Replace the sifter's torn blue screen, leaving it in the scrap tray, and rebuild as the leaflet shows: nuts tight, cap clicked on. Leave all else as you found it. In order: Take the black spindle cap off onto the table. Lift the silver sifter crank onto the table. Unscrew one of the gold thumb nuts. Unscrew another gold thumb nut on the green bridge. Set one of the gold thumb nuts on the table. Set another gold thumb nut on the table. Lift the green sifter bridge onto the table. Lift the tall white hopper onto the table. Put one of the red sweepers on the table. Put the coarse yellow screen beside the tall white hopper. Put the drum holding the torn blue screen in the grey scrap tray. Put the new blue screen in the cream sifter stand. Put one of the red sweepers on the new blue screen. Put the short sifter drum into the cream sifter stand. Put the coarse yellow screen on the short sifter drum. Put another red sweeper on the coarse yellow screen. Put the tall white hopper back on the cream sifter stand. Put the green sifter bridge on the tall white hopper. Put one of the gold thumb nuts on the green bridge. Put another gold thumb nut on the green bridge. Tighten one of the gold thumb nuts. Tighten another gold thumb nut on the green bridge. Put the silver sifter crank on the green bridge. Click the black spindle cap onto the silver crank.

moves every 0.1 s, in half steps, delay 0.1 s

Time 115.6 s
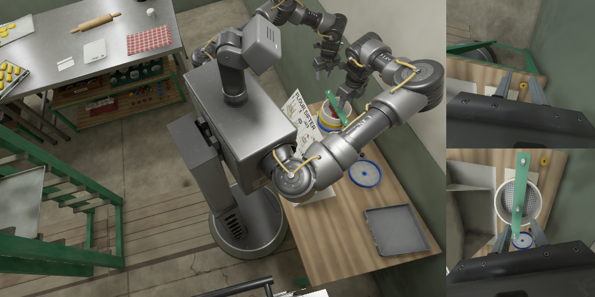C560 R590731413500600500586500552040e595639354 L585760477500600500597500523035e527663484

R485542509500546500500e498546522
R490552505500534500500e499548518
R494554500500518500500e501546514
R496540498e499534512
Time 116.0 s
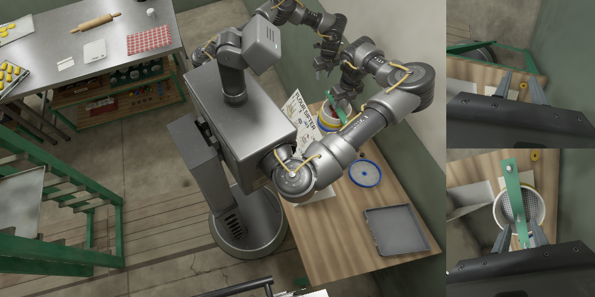C560 R588738415500600500597500525040e595646358 L585760477500600500597500523035e527663484

R496522496
hold
hold
hold
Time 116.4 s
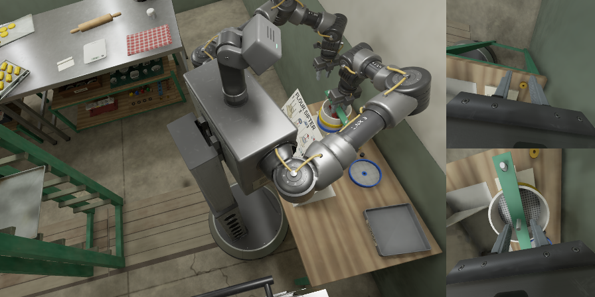C560 R587743415500600500597500523040e595650358 L585760477500600500597500523035e527663484

hold
R498502498
hold
R498502498
hold
R498502496
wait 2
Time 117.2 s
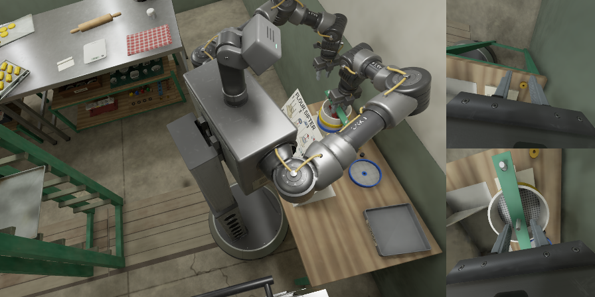C560 R588744415500600500597500523040e595650358 L585760477500600500597500523035e527663484

hold
R496500498500502500460
hold
hold
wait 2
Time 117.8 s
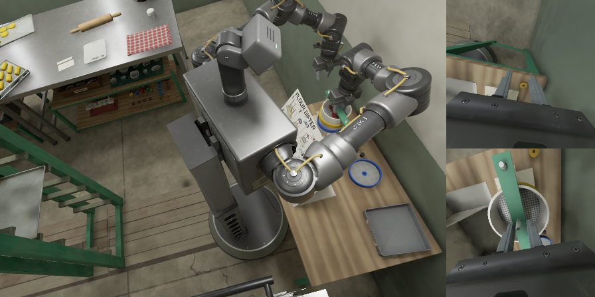C560 R588744415500600500598500522026e595650358 L585760477500600500597500523035e527663484

hold
R498488498
R498464498
R498440498
R498428498e490450497
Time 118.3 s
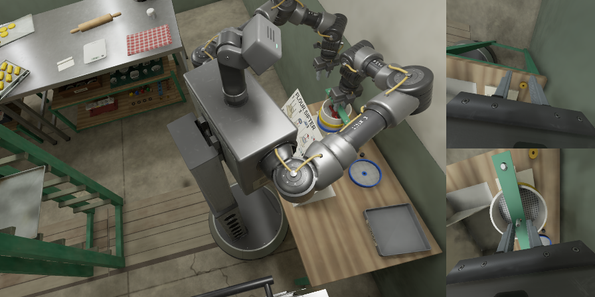C560 R588739415500600500598500522025e595648358 L585760477500600500597500523035e527663484

R499436486500498500500e491442489
R503458466500492500500e502452474
R511482435500484500500e522472448
R519498406500476500500e538490425
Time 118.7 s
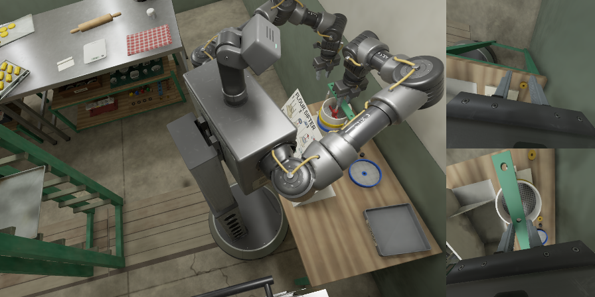C560 R588729411500600500597500525025e595637354 L585760478500600500597500523035e527663484

R523510386500468500500e543498410
R525520378500462500500e541502405
R523528380498454502500e539512403
R521532384498450502500e536526401
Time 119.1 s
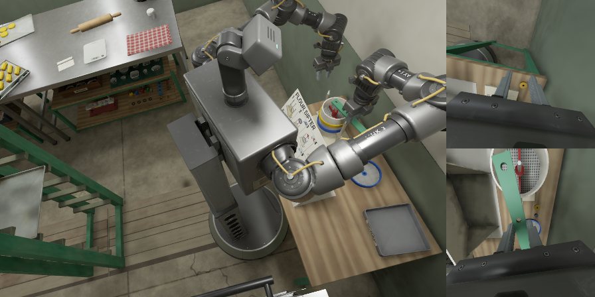C560 R593731390500600501589499547025e602634337 L585760477500600500597500523035e527663484

R521538388500446500500
R521544390500444498500
R522550392500440498500
R520554392498440500500 L496500498
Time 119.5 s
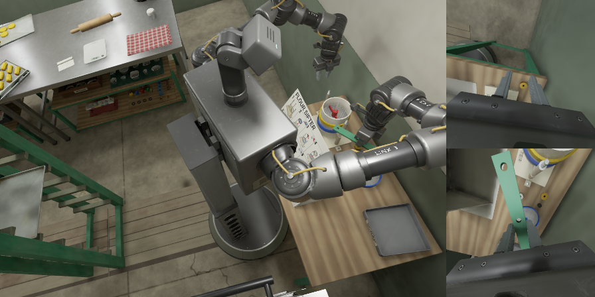C560 R598738368500600500565500576025e608639316 L585760477500600500597500523035e527663484

R518562396500440500500e510540417
R518568400500440500500e507552415
R517576408500442500500e505572415
R517582414500444498500e500584422
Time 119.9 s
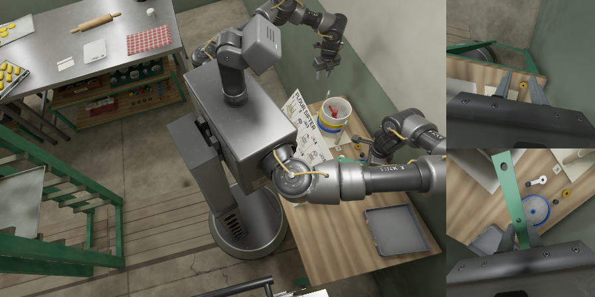C560 R603751348500600500529500596025e610647298 L585759477500600500597500523035e527663484

R514590423500448498500e495584438
R513598433500450498500e492588446 Le511514487
R508604447500458500500
R505606459500464500500
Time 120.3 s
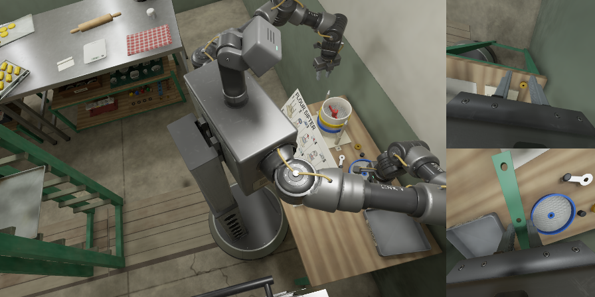C560 R606769333500600500495500600025e610663283 L585759477500600500597500523035e527664484

R502596474500474498500
R501576488502482498500
R498552498502490500500
R498530500
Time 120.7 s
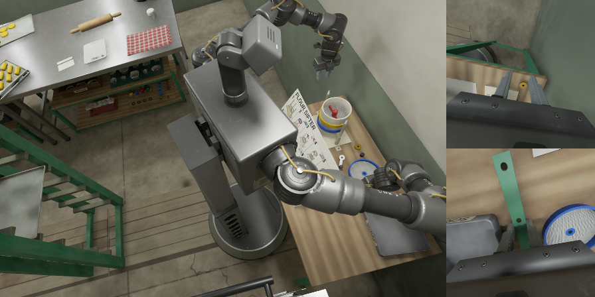C560 R607787329500600500479500598025e608676281 L585760477500600500597500523035e527664484

R496514500
hold
R496504500
hold
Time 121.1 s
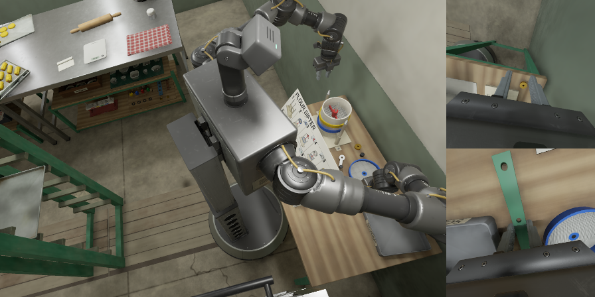C560 R607789329500600500478500597025e608678281 L585759477500600500597500523035e527664484

R496504500500500500500
hold
R496504500500500500515
hold
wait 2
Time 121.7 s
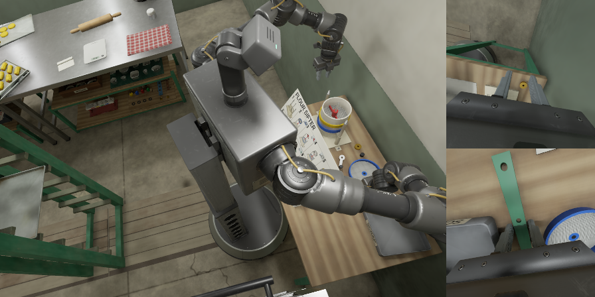C560 R607790329500600500478500597039e608678281 L585760477500600500597500523035e527664484

R498496500
R498476500500502500500
R498450504500506500482
R495424518500514500500
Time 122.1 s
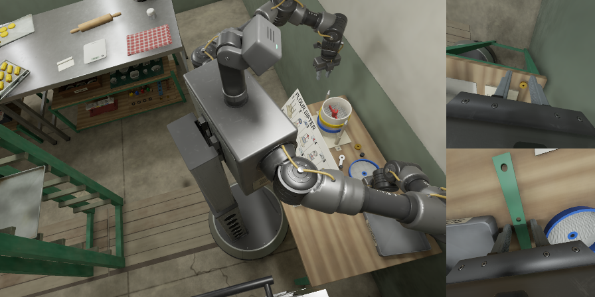C560 R607787329500600500478500598040e608678281 L585760477500600500597500523035e527664484

R495410537500524500500e512446525
R494408557500532500500e516444547
R492412573498540500500
R491422585498546500500
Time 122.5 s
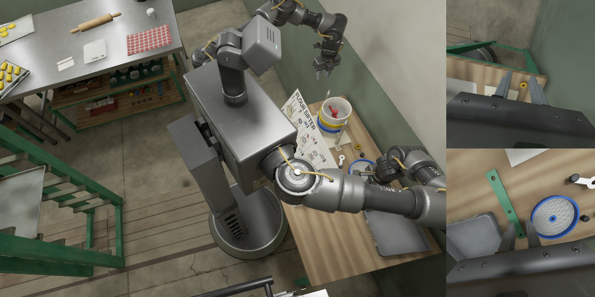C560 R606770337500600501495499600022e609668283 L585759477500600500597500523035e527664484

R491430593498550500500
R492440597500554500500
R490446599500556500500
R490450603500560500500e500474604
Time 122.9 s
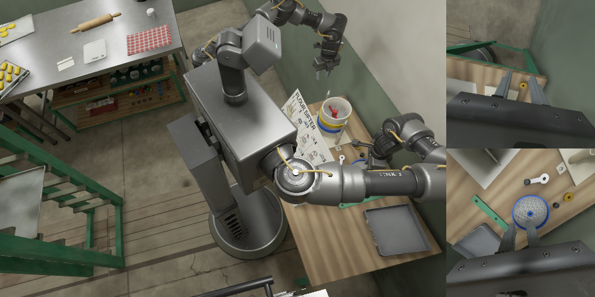C560 R605756355500600500530500595022e612660298 L585760477500600500597500523035e527664484

R490454605500560500500e494472607
R490456609500562500500e487462611
R490460609500560500500e480468610
R490464607500558500500e476476606
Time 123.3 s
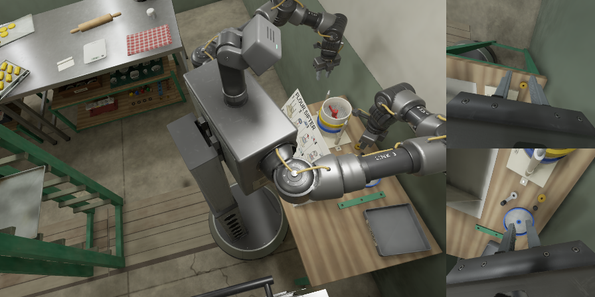C560 R604747376500600500565500576022e611654317 L585760477500600500597500523035e527664484

R488466607500556500500e468476609
R488470607500552500500e462482609
R488472609502548500500e456492610
R489474611502544500500
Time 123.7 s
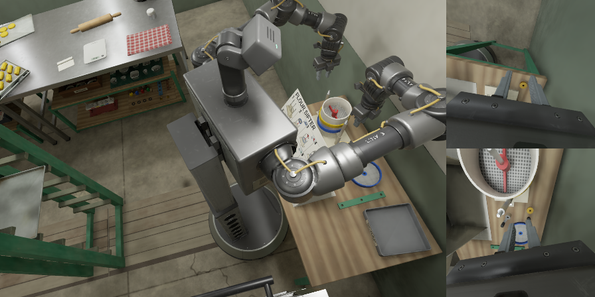C560 R602741397500600499588501547022e605648338 L585760477500600500597500523035e527664484

R490478607502538498500e444500607
R489486593500526498500e440494599
R492494575500518498500
R493518545
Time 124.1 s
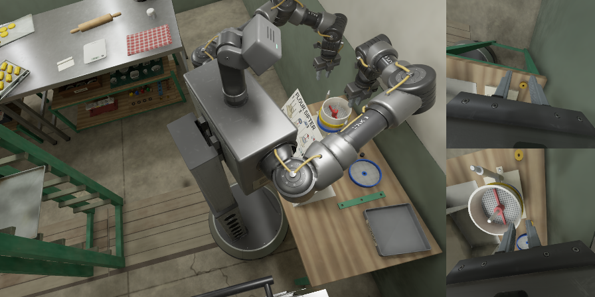C560 R601737418500600500597500525022e596646357 L585760478500600500597500523035e527664484

R495542516502504500500
R498556500
R500552496
R498538496
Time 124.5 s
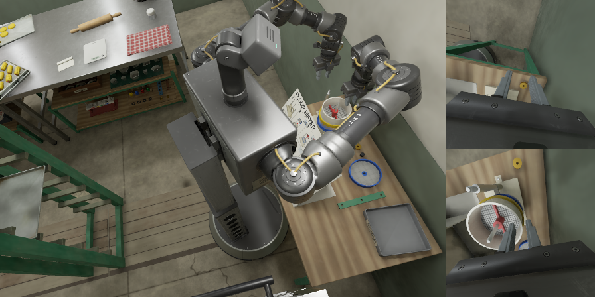C560 R601744422500600500598500522022e592651363 L585760477500600500597500523035e527664484

R496522498
hold
hold
hold
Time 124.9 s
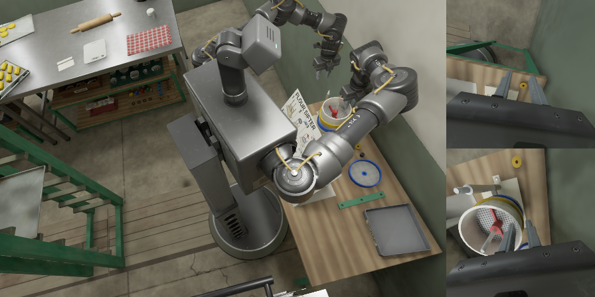C560 R601748422500600500597500522022e592654364 L585760478500600500597500523035e527664484

hold
hold
hold
R494500496
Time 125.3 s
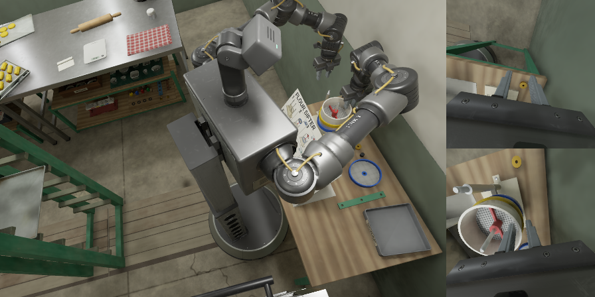C560 R601748422500600500597500522022e592654364 L585760477500600500597500523035e527664484

hold
hold
hold
R496502496500500500478
hold
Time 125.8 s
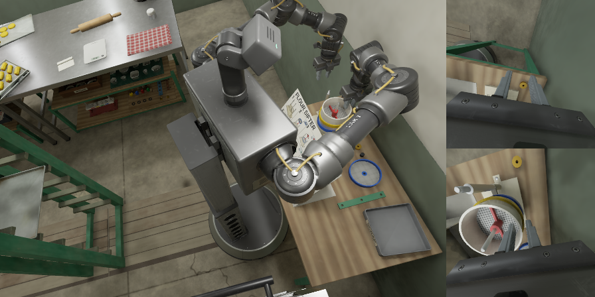C560 R601748422500600500597500522022e592654364 L585760477500600500597500523035e527664484

hold
hold
hold
hold
R498486496
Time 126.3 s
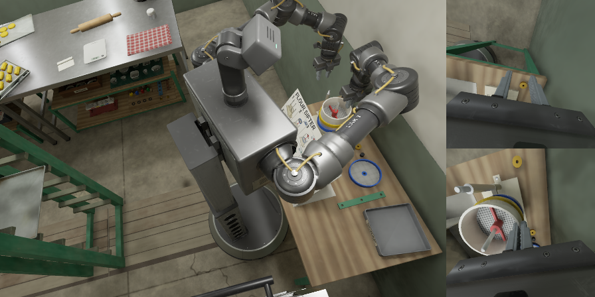C560 R601748422500600501597500522004e592654363 L585760477500600500597500523035e527664484

R498462496
R496432496 L495488492
R496412496 L495468484
R496404496e482440505 L495446466e513466483
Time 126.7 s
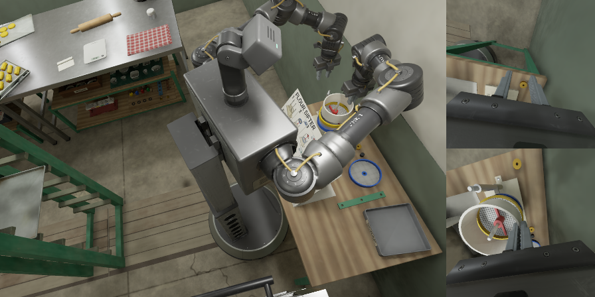C560 R601739422500600501597500522004e592650362 L585758477500600500597500523035e527663484

R496404496e475430508 L496430444
R497418490e476436504 L498424422
R502438480 L499428410e527450460
R513464455498498500500 L501436404e530448451
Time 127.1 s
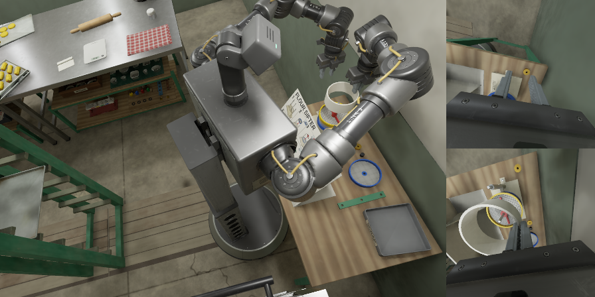C560 R601722421500600500597500523004e589636361 L585745466501600500597499523035e528654483

R524486424498496500500 L502442400
R526506396500492502500 L502452394e535462439
R523518382500490502500 L501460390e537464433
R516526376500488502500 L499472386e539476429
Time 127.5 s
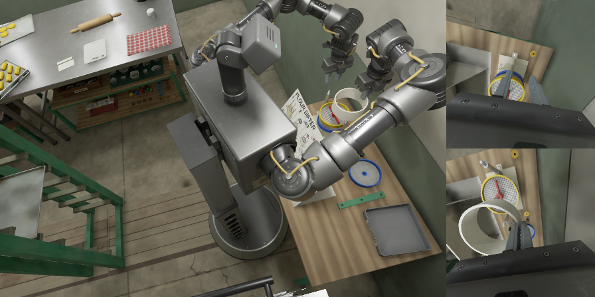C560 R606719407500600500597500526004e595631349 L586734447500600500597500523035e532644475

R508532377500486500500 L499486386
R501538382500486500500 L498512398
R497540384498486500500 L497538414
R495542384498484500500 L497566440
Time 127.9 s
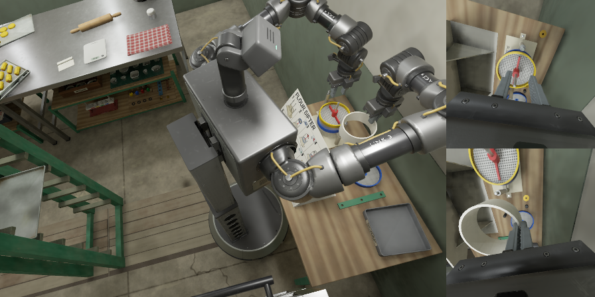C560 R608725383500600501594499535004e604632326 L586733425500600500597500523035e539641462

R491544384498484500500 L499586464
R487546385498482500500 L499588482
R483548385498482502500 L495572492
R479548387500482502500 L494548498
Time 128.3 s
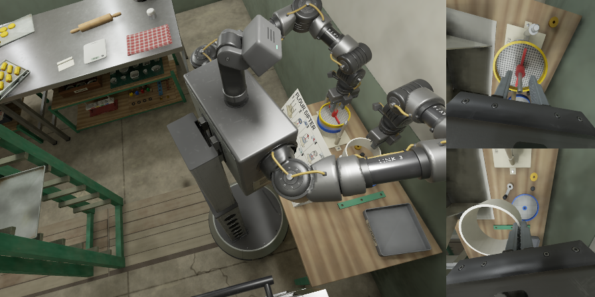C560 R607734360500600500589499546004e608637306 L587748418500600500597500523035e544652456

R475552388500484500500 L494528500
R474554392500484500500 L496512500
R472556394498484500500e492542418
R470560396498484500500e486550419 L496502500
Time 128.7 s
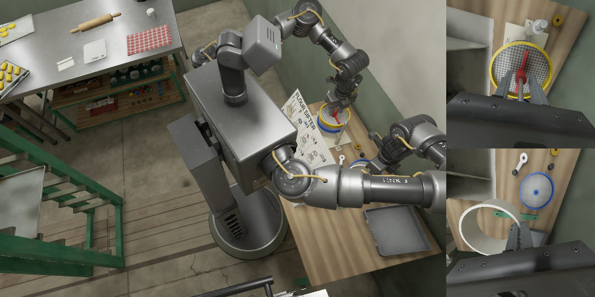C560 R603744338500600501583500556004e608645286 L587753418500600500597500523035e545657456

R468564398498486500500e479560413 Le505498492
R466570402500488500500e473576412
R467574406500488500500e470574418
R467582416500488500500e466576428 Le504508494
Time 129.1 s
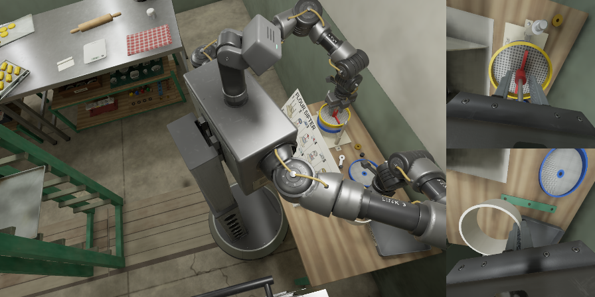C560 R597757319500600500577500563004e604656267 L587753418500600500597500523035e545656455

R470590430500490500500e468574444
R476586452
R486574477
R493552492500498500500
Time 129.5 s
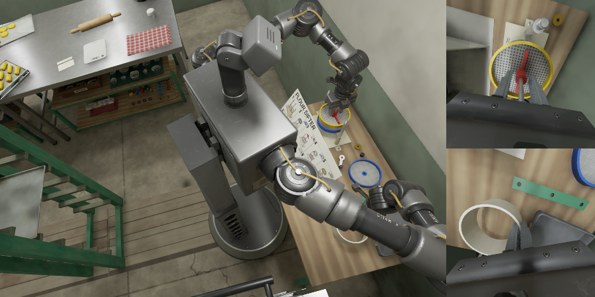C560 R592774306500600501574500568004e597670254 L587753418500600500597500523035e545656455

R498532500
R498514502
hold
hold
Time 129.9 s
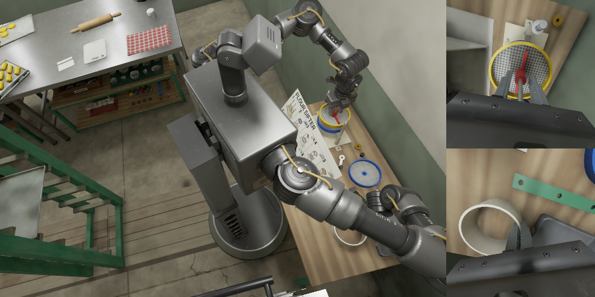C560 R592780306500600500573500568004e597675255 L587753418500600500597500523035e545656455

hold
hold
R498502500500500498518 L496502500500500500464
hold
hold
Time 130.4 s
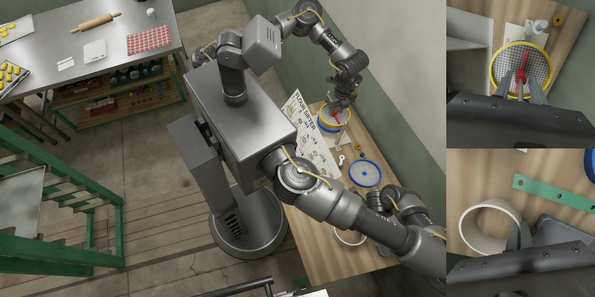C560 R592780306500600500573500568004e597675255 L587753418500600500597500523032e545656455

hold
hold
hold
R496488500 L496486500
R496466500 L496462500
